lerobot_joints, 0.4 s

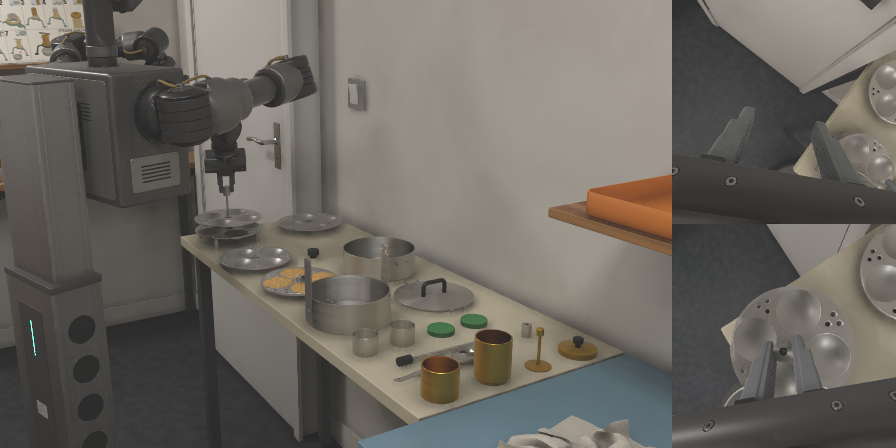R joints 97 -8 -105 96 -56 -17 -41, 482 151 954, 29 37 -88, 80 -60 1, 18. L joints 112 58 -98 117 -84 -8 -24, 540 394 1077, 42 6 -91, 14 -99 0, 60. Torso joints 752. Base. Camera -838 -1536 1455, 69 66 -28, 69 -72 -1
{"right_j1.pos": 97.0, "right_j2.pos": -8.2, "right_j3.pos": -104.9, "right_j4.pos": 95.7, "right_j5.pos": -55.7, "right_j6.pos": -16.5, "right_j7.pos": -41.1, "right_grip.pos": 16, "left_j1.pos": 111.6, "left_j2.pos": 58.0, "left_j3.pos": -98.1, "left_j4.pos": 116.8, "left_j5.pos": -83.9, "left_j6.pos": -8.1, "left_j7.pos": -23.9, "left_grip.pos": 54, "t1.pos": 751.6, "forward.pos": 0.0, "left.pos": 0.0, "turn_left.pos": 0.0}

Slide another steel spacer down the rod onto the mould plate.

{"right_j1.pos": 96.4, "right_j2.pos": -8.2, "right_j3.pos": -105.3, "right_j4.pos": 95.5, "right_j5.pos": -55.3, "right_j6.pos": -17.0, "right_j7.pos": -41.5, "right_grip.pos": 0, "left_j1.pos": 111.6, "left_j2.pos": 58.0, "left_j3.pos": -98.1, "left_j4.pos": 116.8, "left_j5.pos": -83.9, "left_j6.pos": -8.1, "left_j7.pos": -23.9, "left_grip.pos": 54, "t1.pos": 751.6, "forward.pos": 0.1, "left.pos": 0.0, "turn_left.pos": 0.0}
